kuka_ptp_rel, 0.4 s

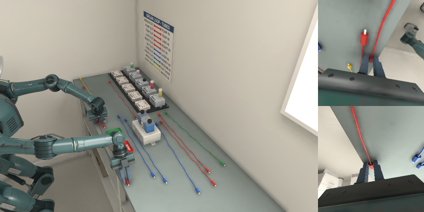R joints 101 35 -122 49 -94 80 -82, 616 -455 15, 6 -46 -89, 99 12 0, 16. L joints 102 -10 -125 44 -70 97 -36, 552 55 15, -6 44 -89, -99 -13 0, 14. Torso joints 287. Base. Camera 470 -1261 973, 29 78 -55, 94 -34 2

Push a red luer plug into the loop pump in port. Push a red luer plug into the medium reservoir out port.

R: PTP_REL {A1 0.70, A2 0.33, A3 0.26, A4 0.32, A5 0.19, A6 0.39, A7 0.04}
R: GRIP(0.0)
L: PTP_REL {A1 0.66, A2 0.30, A3 0.31, A4 0.54, A5 0.21, A6 0.09, A7 0.77}
L: GRIP(0.3)
